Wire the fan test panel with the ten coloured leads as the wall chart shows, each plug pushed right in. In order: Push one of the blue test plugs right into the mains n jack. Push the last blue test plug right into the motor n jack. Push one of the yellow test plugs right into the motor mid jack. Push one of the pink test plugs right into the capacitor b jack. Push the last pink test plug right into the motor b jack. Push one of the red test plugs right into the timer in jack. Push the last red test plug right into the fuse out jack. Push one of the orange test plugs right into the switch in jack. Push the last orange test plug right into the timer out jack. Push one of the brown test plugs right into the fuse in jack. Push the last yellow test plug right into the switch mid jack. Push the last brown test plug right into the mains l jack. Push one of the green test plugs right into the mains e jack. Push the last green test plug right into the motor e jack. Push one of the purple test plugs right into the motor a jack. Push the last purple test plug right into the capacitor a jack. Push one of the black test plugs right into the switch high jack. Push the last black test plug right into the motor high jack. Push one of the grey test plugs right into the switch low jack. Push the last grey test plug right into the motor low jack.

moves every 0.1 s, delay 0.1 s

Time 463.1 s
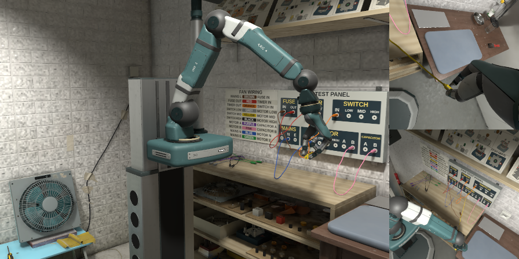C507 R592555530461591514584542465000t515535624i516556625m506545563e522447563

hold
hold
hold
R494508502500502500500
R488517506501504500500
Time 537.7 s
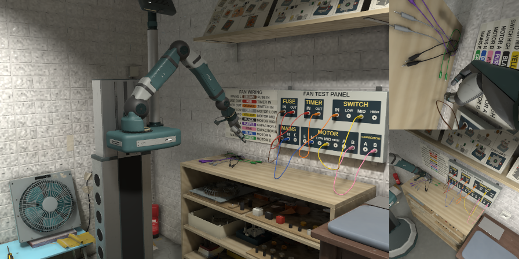C507 R566574712554577467516529594013t516527624i515567626m506544574e483459671

R494505508510515507500
R494505508510515507500
R494506508510515507500
R493507508509515507500
R493506507509515507500
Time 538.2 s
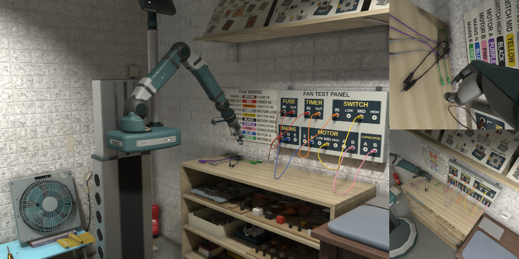C507 R562578717534589470540515591013t516527624i515567626m506544574e484461673

R493506507509515507500
R493506507509515507500
R494506507509516507500
R494506507509516507500
R494506507509515507500
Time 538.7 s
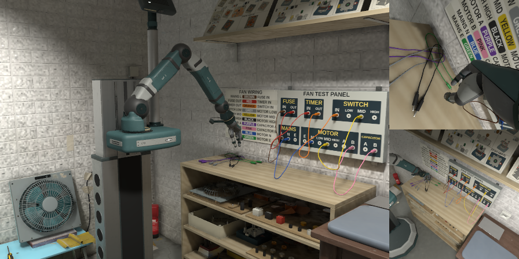C507 R558582721513597480563508577013t516527624i515567626m506544574e485462675

R494506507508514506500
R495505505507511505500
R496504503505508504500
hold
R499500500501501501500
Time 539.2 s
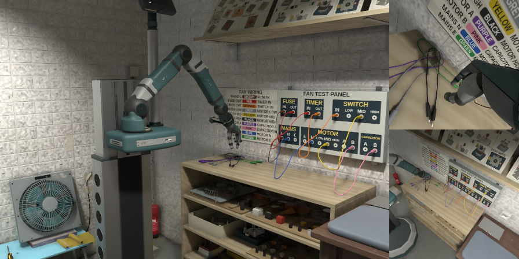C507 R555585724501600490577506563013t516527624i515567626m506544574e486464676

hold
R500500500500500500500
R500500501
R498501508499496499500
R497501515498493497500
R495501524498489495500
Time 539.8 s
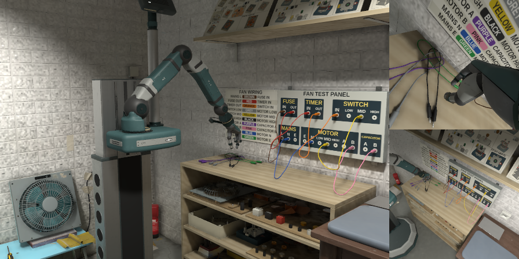C507 R555585725501599490576506565013t516527624i515567626m506544574e486464677

R494502531497486494500
R493503534497484494500
R492503536497484493500
R492502537497484493500
R492503538497484493500
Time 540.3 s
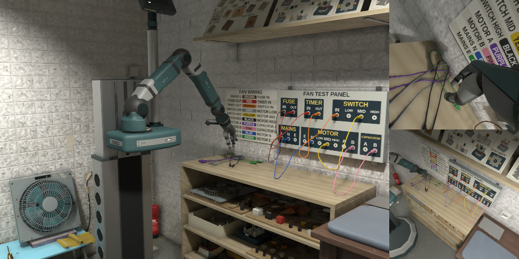C507 R552586741515598486558503582013t516527624i515567626m506544574e485468684

R492504538497484492500
R493507538497484491500
R495511538497484491500
R496515538497485491500
R497518538498485490500
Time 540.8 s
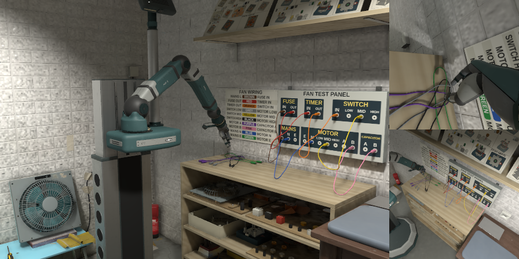C507 R550589761533593487531502595013t516527624i515567626m506544574e484476694

R498519537498486490500
R500523532498488492500
R501525523499492494500
R501522514500496497500
R501516506
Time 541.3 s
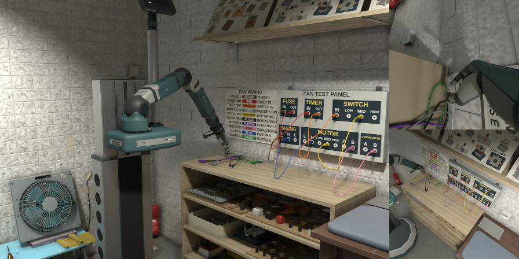C507 R551601779549587493508504600013t516527624i515567626m506544574e485491704

R501511502
R501507501
hold
hold
hold
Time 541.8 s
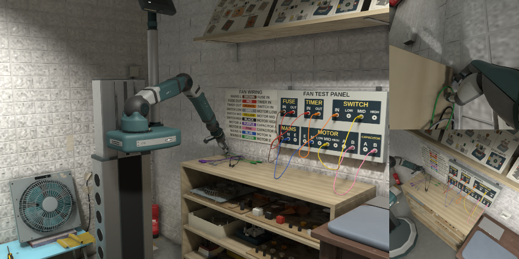C507 R552606781550586493507503600013t516527624i515567626m506544574e486497706

hold
hold
hold
R500500499i500499499
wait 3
R502501500
R503501500t500504500i500497501
R502501499500500500500i500498501
Rt499504500i500497500
